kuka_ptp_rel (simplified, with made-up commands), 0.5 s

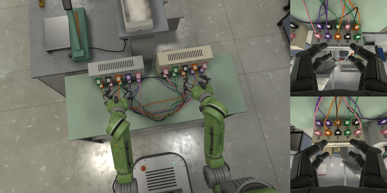R joints 0 -38 85 85 31 -102 -58, 560 -197 1068, 74 0 -68, 0 100 0, 55, tips 19 -35 146, 18 36 146, -18 35 146, -18 -35 146. L joints -4 -37 84 85 29 -103 -55, 561 174 1068, 73 0 -68, 1 100 0, 55, tips 18 35 147, 18 -35 147, -18 -35 147, -18 35 146. Torso joints 695. Base. Camera 280 91 2014, 25 -4 -97, -17 -99 0

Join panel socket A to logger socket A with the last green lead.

R: PTP_REL {A1 0.64, A2 -0.55, A3 0.40, A4 0.40, A5 0.80, A6 -0.43, A7 -0.22}
R: GRIP(54.5)
L: PTP_REL {A1 -0.83, A2 0.34, A3 -0.26, A4 0.48, A5 -0.25, A6 -0.78, A7 0.94}
